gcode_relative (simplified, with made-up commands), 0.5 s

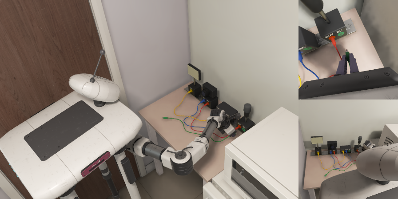R 736 -311 66, 41 -16 -90, -34 -94 2, 10. Base. Camera -215 -918 1378, 43 61 -67, 73 -67 -14

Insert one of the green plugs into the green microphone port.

G91 G1 X25.9 Y-2.7 Z-14.7 A0.3 B-0.2 C10.2 S0.4
